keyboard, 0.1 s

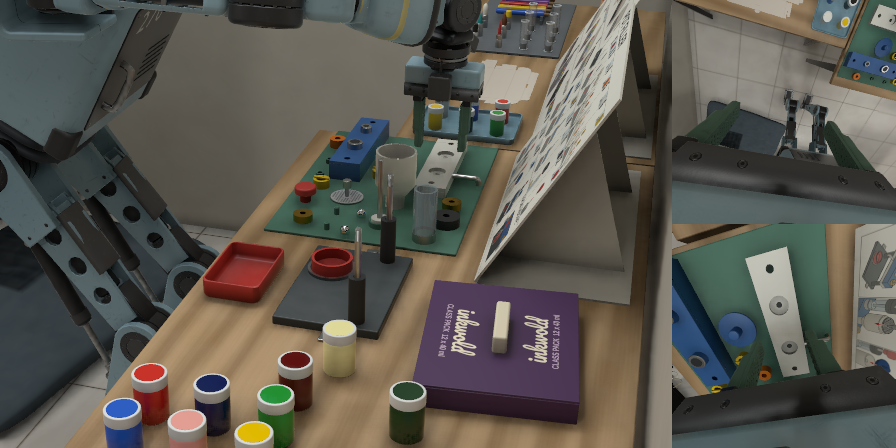R 161 643 1572, -1 100 -2, 96 1 -27, 55. L 20 347 1951, 0 100 0, -26 0 -96, 110. Camera 703, 0 45 89, 100 -1 0

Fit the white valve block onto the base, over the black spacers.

R> f1 w1
